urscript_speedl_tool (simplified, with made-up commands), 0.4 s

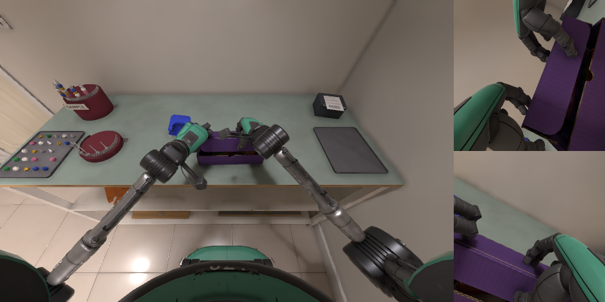R 47 409 374, -20 94 26, 4 -25 97, 44, tips 15 14 125, 23 71 125, 7 75 125, -10 41 63, -22 40 57. L -94 406 364, -9 79 61, -61 44 -66, 48, tips 15 -15 124, 24 -78 125, 6 -78 125, -10 -41 66, -22 -39 60. Base. Head 0 46. Camera 1304, 0 79 61, 100 0 0

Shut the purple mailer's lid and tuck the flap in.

right: speedl(in_tool([-0.001, -0.008, 0.015, -0.03, 0.01, -0.05]), a=5)
right: rq_move(178)
right: set_thumb([0.000, 0.000, 0.000])
right: set_index([0.000, 0.000, 0.000])
right: set_middle([0.000, 0.000, 0.000])
right: set_ring([0.000, 0.000, 0.000])
right: set_little([0.000, 0.000, 0.000])
left: speedl(in_tool([-0.010, 0.001, -0.007, 0.00, 0.00, 0.00]), a=5)
left: rq_move(129)
left: set_thumb([0.000, 0.000, 0.000])
left: set_index([0.000, 0.000, 0.000])
left: set_middle([0.000, 0.000, 0.000])
left: set_ring([0.000, 0.000, 0.000])
left: set_little([0.000, 0.000, 0.000])
set_base([0.000, 0.000, 0.000])
set_head([0.00, 0.00])
